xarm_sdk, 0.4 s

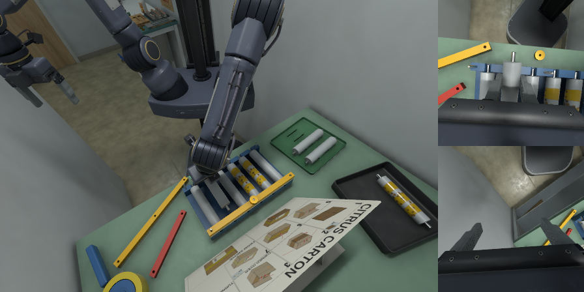R 341 -392 1129, 0 0 -100, 0 100 0, 110. L 473 35 883, -30 -19 -94, -55 83 1, 31. Base. Camera 810 135 1454, -63 -8 -78, -1 100 -9
right.set_servo_cartesian([341.5, -391.8, 1129.1, 179.9, -0.1, -180.0])
right.set_gripper_position(850)
left.set_servo_cartesian([472.6, 35.1, 883.5, 179.7, -20.5, -146.5])
left.set_gripper_position(237)
base.move(0.0, 0.0, 0.0)

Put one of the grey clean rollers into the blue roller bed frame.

right.set_servo_cartesian([341.3, -392.0, 1129.1, 179.9, -0.1, -180.0])
left.set_servo_cartesian([474.7, 37.2, 875.2, 179.9, -20.1, -146.1])
left.set_gripper_position(0)
base.move(0.1, 0.0, 0.0)
